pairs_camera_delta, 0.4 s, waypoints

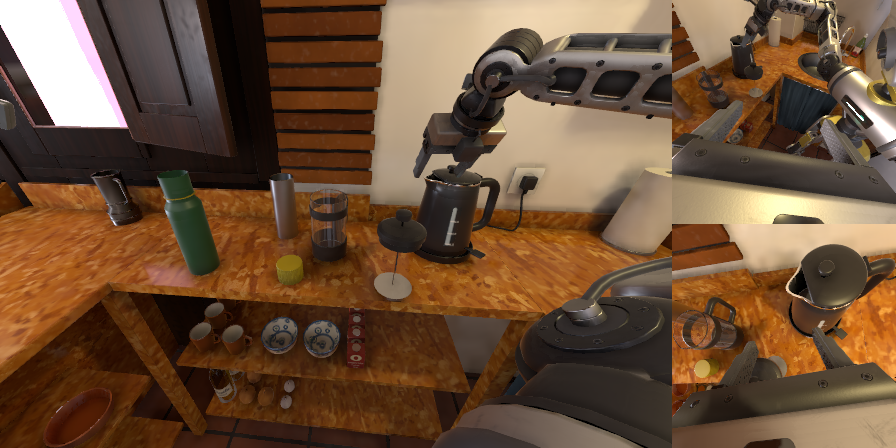R 210 -110 490, -2 44 90, 100 -2 3, 76. L -253 -54 136, 87 25 43, 23 56 -80, 110. Camera 416, 0 -86 -50

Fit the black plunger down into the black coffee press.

R: position x=-74 y=+48 z=-50 rotation rx=-2.6 ry=-1.6 rz=-1.3 | L: position x=+0 y=+0 z=+0
